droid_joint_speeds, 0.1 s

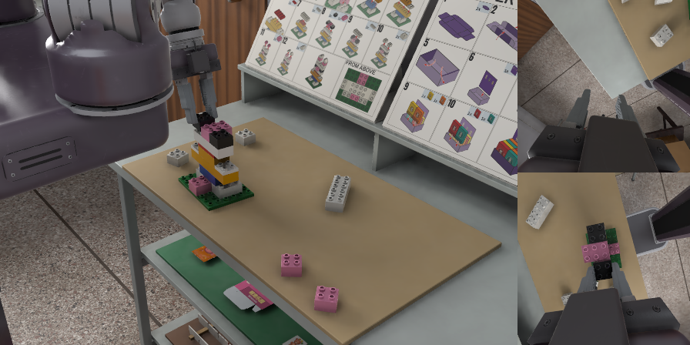R joints -50 48 39 55 -13 55 156, 355 99 148, -4 -34 -94, -99 12 0, 30. L joints 32 15 72 72 0 20 -78, 340 364 131, 0 0 -100, -71 -70 0, 48. Torso joints 829. Base. Camera -222 -811 639, 53 68 -50, 79 -62 -1

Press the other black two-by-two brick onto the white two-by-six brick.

[0.02, 0.06, 0.00, -0.03, -0.01, -0.02, -0.01, 1.00, 0.00, 0.00, 0.00, 0.00, 0.00, 0.00, 0.00, 0.48, 0.000, 0.000, 0.000, 0.00]
